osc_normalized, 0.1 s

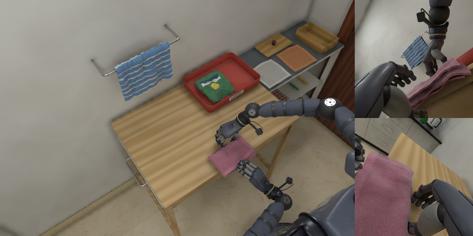R 609 53 841, 2 12 -99, 16 98 12, 39, tips 15 19 125, 21 74 125, 4 74 125, -13 75 122, -28 77 110. L 455 68 838, 87 27 -42, -40 -12 -91, 64, tips 15 -7 124, 21 -86 125, 4 -87 125, -13 -87 122, -28 -89 109. Base. Camera 49 549 2099, 53 -24 -81, -50 -86 -8

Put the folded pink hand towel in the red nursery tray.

[0.000, 0.000, 0.000, 0.000, 0.000, 0.000, 0.17, 0.000, 0.001, -0.007, 0.000, 0.000, 0.000, 0.000, 0.000, 0.000, 0.000, 0.000, 0.000, 0.000, 0.000, 0.000, 0.008, 0.002, 0.000, 0.000, 0.000, -0.028, -0.39, 0.000, 0.006, 0.000, 0.000, -0.006, 0.000, 0.000, 0.000, 0.000, 0.000, -0.006, 0.000, 0.000, -0.006, -0.006, 0.000, 0.000, 0.000]
